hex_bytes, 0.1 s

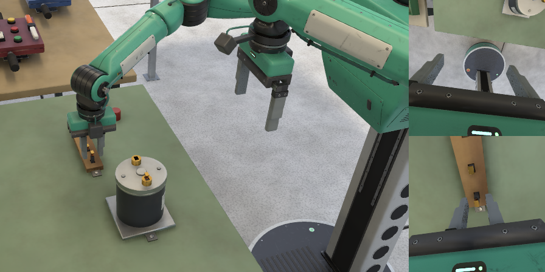R -204 867 1047, -2 100 0, 91 1 42, 30. L 145 514 787, 0 100 0, -39 0 92, 110. Camera 914, 6 60 80, 100 -10 0

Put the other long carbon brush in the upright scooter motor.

7FA7FC805800800800FFC800800800800800800000
